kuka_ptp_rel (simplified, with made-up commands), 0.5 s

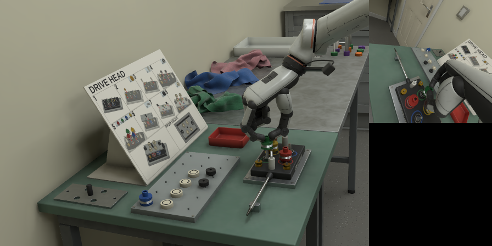R joints 59 4 110 23 74 -118, 426 -328 84, 4 0 -100, 95 31 4, 0, tips 24 51 154, 26 81 156, 9 64 89, -15 61 79, -31 59 72. Torso joints 357. Base. Camera 444 875 599, 15 -93 -35, -99 -12 -9

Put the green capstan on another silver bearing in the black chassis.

PTP_REL {A1 -0.06, A2 -0.01, A3 1.55, A4 1.39, A5 -2.05, A6 -0.95}
